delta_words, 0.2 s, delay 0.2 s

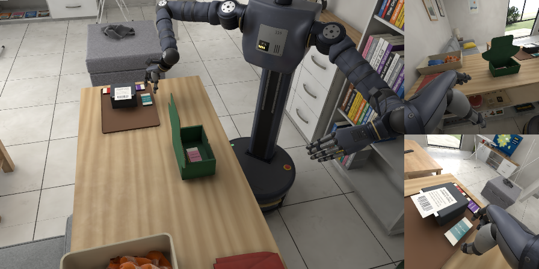R -230 845 1281, -18 97 -18, -63 3 78, 41, tips 15 8 125, 15 85 126, 7 43 74, -10 40 66, -21 39 59. L 398 663 699, -32 86 39, 90 14 41, 96, tips 15 12 123, 21 -106 124, 4 -106 125, -13 -107 122, -28 -104 102. Base. Camera 927, 2 67 74, 100 -3 0

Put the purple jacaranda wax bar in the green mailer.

R left 56 down 17 away 79 tipaway 2 cw 17 tipright 1t500500500i500500500m500500500r500500500l500500500 L right 0i500500500m500500500r500500500 B500500500
